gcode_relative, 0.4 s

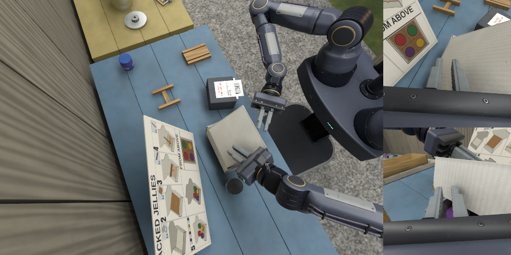R 468 -25 151, 67 74 -4, 74 -67 -6, 13. L 600 11 156, 25 -78 -57, -95 -31 1, 14. Base. Camera 786 105 861, -12 -31 -94, -92 40 -1

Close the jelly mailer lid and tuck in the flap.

T1 G91 G1 X-7.4 Y0.7 Z-18.8 A-0.1 B-3.1 C0.1 S13.7
T2 G91 G1 X-13.6 Y-2.5 Z-16.1
